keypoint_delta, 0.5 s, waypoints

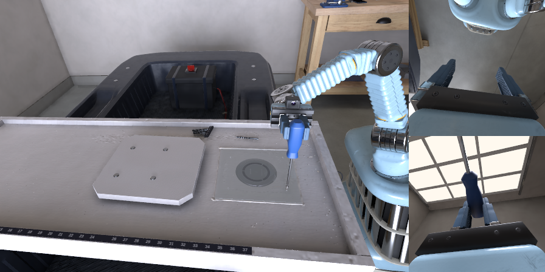R 174 335 458, -17 -20 -97, 98 0 -17, 28. L 799 337 517, 0 100 0, 99 0 -13, 94. Camera 1298, -4 59 81, 100 7 0

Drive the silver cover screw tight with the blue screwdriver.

R545505482439506538377506533 L500500500499500499499500499
